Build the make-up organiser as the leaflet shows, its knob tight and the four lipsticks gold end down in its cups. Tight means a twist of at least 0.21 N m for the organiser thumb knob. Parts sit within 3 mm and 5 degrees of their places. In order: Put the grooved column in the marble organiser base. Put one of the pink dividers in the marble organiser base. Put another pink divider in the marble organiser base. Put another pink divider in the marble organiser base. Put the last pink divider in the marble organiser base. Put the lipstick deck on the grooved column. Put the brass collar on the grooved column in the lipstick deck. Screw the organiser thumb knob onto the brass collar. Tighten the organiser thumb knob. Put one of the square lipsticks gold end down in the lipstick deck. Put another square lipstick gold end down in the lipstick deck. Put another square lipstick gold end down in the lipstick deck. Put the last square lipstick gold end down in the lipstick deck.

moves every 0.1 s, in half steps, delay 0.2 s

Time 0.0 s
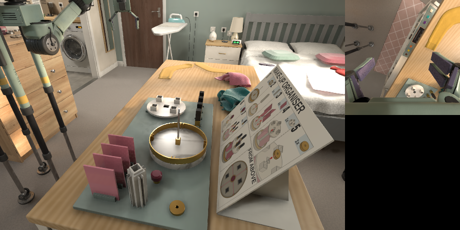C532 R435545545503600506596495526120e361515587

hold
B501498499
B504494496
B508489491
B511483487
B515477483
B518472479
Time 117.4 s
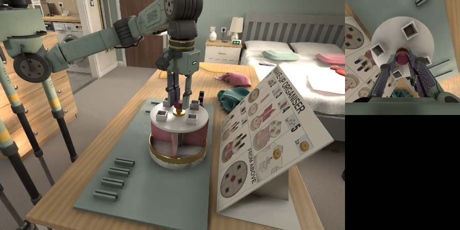C532 R507569377500600500427500568030e459534450

R498500499500566500500
R496500499500594500500
R496500499499608502500e503508497
R498500499499612502500e499494497
R498500499500612500500
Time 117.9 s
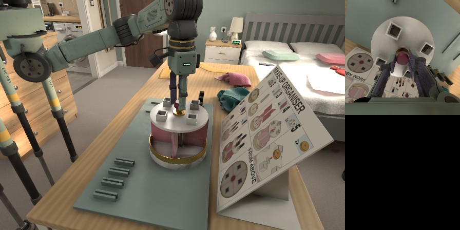C532 R507569377500600500481500598030e459533450

R498500499500602500500
R498500499500564500500
R498500499500524500500
hold
hold
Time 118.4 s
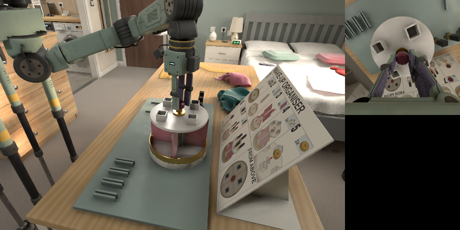C532 R507569377500600500558500582030e459534450

R497500501500454500511
R497500501500408500500
R500500500500390500500
R502500501500388500500e492474499
R500500500500390500500
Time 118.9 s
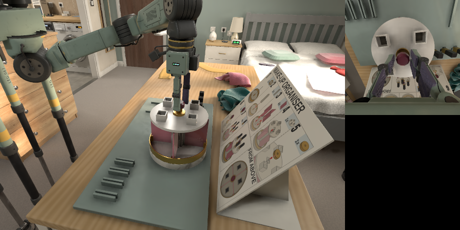C532 R507569377500600500518500598041e459532450

R500500500500388500500
R500500500500390500500
R501500503500388500500
R500498500500388500500
R500500500500388500500
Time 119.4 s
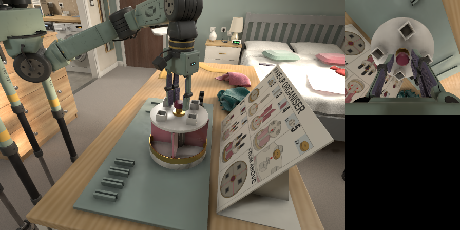C532 R507569377500600500425500566041e457526450

R500500500500388500500
R500500500500390500500e497496501
R499500502500390500500
R500500500500390500500e497496501
R500500500500388500500e501506503
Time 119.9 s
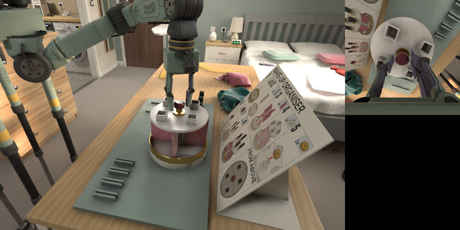C532 R507569377499600500405500469041e455522449

R500500500500388500500
R500500500500390500500e500500500
R500498500500390500500e502504501
R500500500500392500500e502502501
R500500500502388501500e501506503
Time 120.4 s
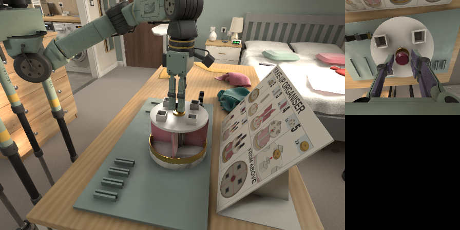C532 R507569377500600500479499402041e455522450

R500500500502388501500
R500502500500390500500e496492499
R500500500500390500500e501504503
R500500500500388500500
R500500500500388500500
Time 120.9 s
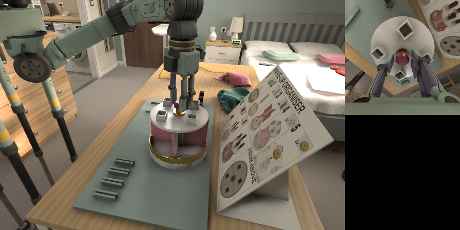C532 R507569377500600500573500432041e455521450

R500500500500398500500
R500498500500436500500
R500500500500478500500
hold
hold
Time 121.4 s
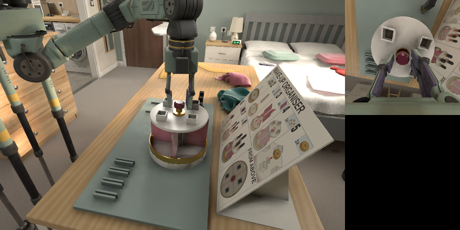C532 R507569377500600500600500506041e453518449

R500500500500546500460
R500500500500592500500
R500500500500610500500
R500500500500610500500e514530503
R500500500500612500500
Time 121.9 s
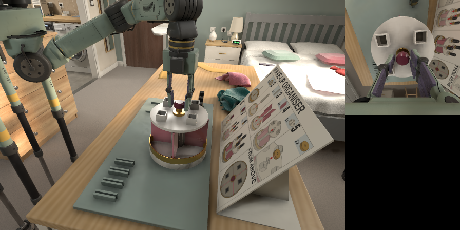C532 R507569377500600500593500464034e454520450

R500500500500610500500
R500500500500610500500
R500500500500490500500
hold
R500500500500472500500
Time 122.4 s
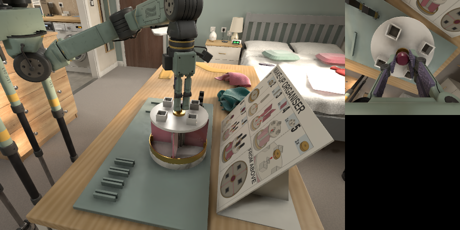C532 R507569377500600500526500403030e457527450

hold
hold
R500496500500532500500
R500496500500562500500
R500496500500576500500
R500496500500576500500
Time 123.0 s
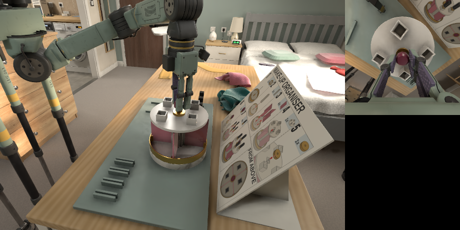C532 R507569377500600500542500409030e457526450

R500496500500576500500
R500496500500574500500
R500496500500576500500
R500496500500576500500
R500496500500576500500
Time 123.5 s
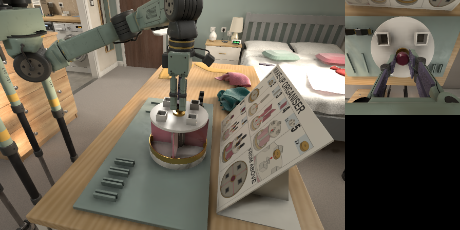C532 R507569377500600500474500403030e458529450

R500496500500572500500
R500496500500548500500
hold
hold
hold
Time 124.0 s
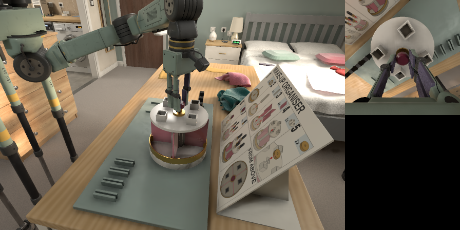C532 R507569377500600500424500435030e459532450

R500500500500500500500
hold
hold
hold
R500500500500500500512
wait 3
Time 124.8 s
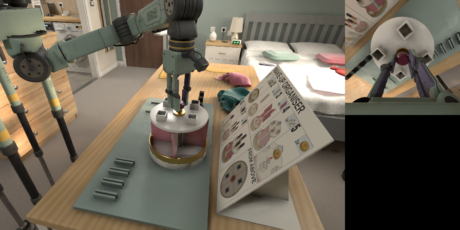C532 R507569377500600500423500436031e459532450

R500490500
R500470500500502500500
R499446502
R501424504499500497500
R503412516498496495496
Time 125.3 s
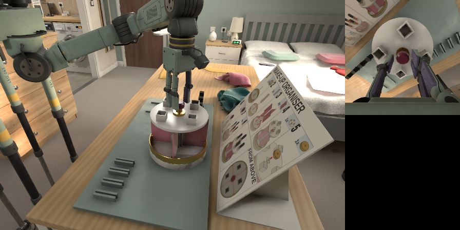C532 R507567377500600500423500436042e459530449

R511418536493492489500
R517440555489486483500
R522476569486484478500
R523510574487482476500
R524534576485482476500
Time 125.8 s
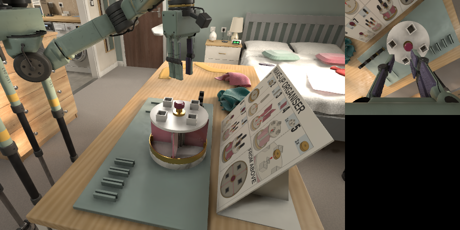C532 R509547384508600495427503432038e454521453

R523544574485482476500
R524548576485482476500
R523548574485482476500
R523548574485482476500e453560579
R522550576485482476500e449564573
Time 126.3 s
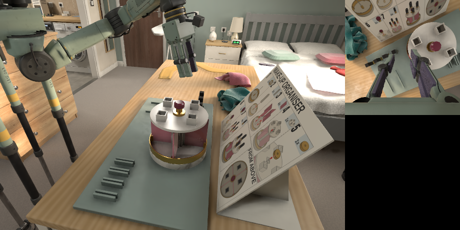C532 R516555405532594486441508420038e443530480

R522550576487482476500e447564566
R522548576487482476500
R523548574485482476500
R524550578485482476500
R522550576485482476500
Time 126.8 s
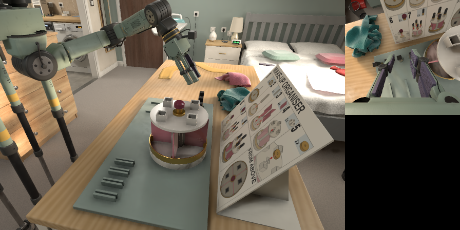C532 R522568425555581481457508410038e429546499

R521548573485482476500
R521546573487484476500
R519542568488484479500
R514532550491488484500
R510522531493492489500
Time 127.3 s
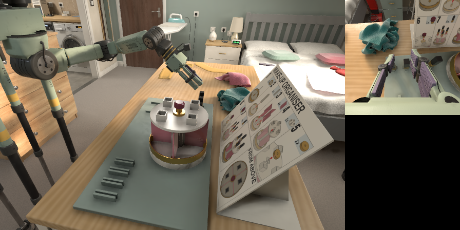C532 R528581446575564482474503403038e413567509

R505508515
R501502504
hold
hold
hold
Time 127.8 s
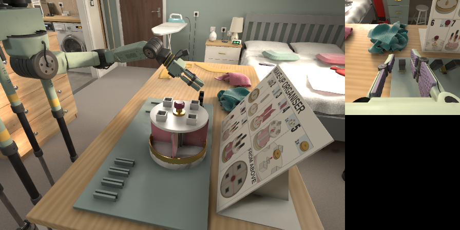C532 R531586453581556484481500402038e407576510

hold
R500502500
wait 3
R509518499
R516538497500500500491
R520554496
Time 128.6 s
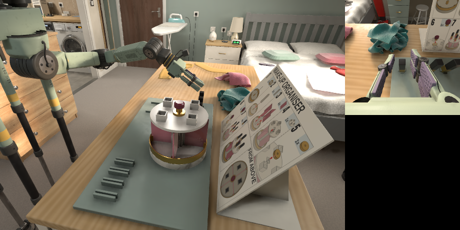C532 R531587453581556484481500402038e407576510

R520556496501500498500
R514548496
R507538498
R503522499
hold
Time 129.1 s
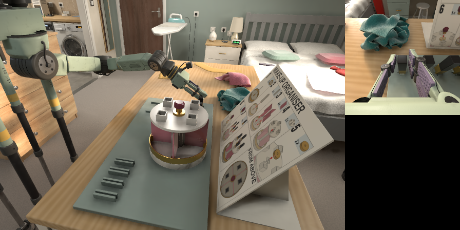C532 R535600452581556484481500402029e409584507

R500500500
hold
R500500500500500500471
hold
hold
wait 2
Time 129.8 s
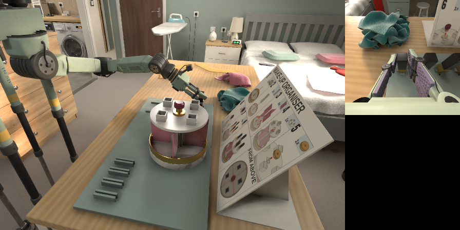C532 R536602452581556484481500402022e409586507

hold
R500496500
R500480500
R500458500
R500430494
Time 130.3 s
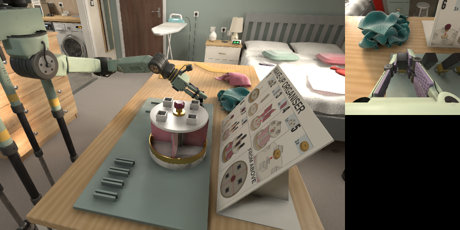C532 R536601452581556484481500402018e409586507

R496414486e519442507
R493408472
R492410457
R488418438
R484432424
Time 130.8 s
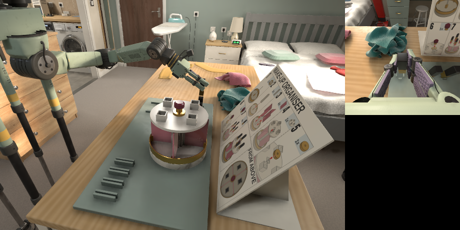C532 R535583449581556484481500402018e413574508

R483448416
R481458409
R479466404e551458469
R477472401
R479476402
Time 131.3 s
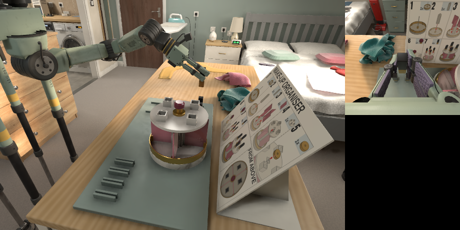C532 R530566429581556484481500402018e425563503

R479474402
R479474402
R477474401
R479476402
R479474402
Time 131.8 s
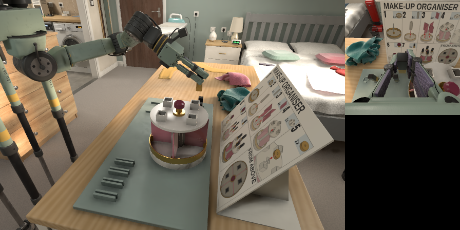C532 R524559402582556484481500402018e440552491

R477474401
R479478404
R480496411
R483518426
R489534452
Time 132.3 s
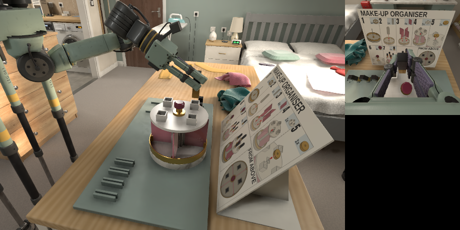C532 R518552375581556484481500402018e453543471

R495538479500500500500
R497524497
R498508499
hold
hold
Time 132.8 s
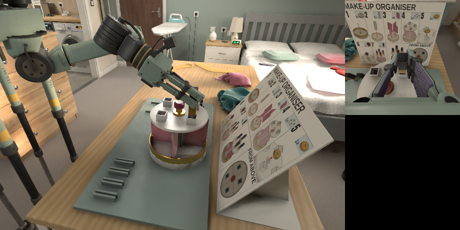C532 R516559364582556484481500402018e458544462

R500502500
R502506501
R502510501500498500500
R500512500
R500512500
R500512500
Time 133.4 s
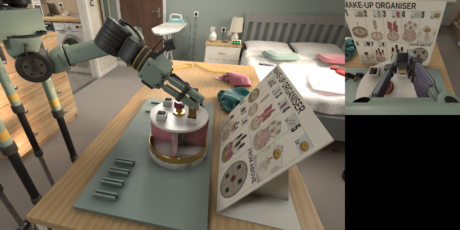C532 R516560364582556485482500402018e458544462

R500512500
R500510500
R500510500
R500512500
R500512500
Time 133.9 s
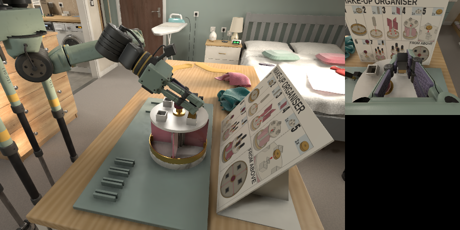C532 R516563364582556485482500402018e458546462

R498512499
R497510501
R500506500
hold
hold
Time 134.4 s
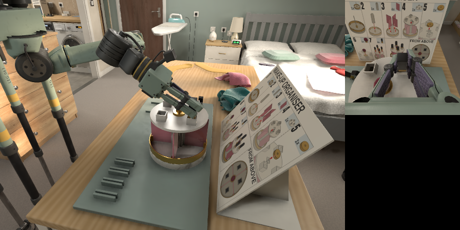C532 R516566364582556485482500402018e458547462

R502502501500500500511
hold
hold
R500500500
hold
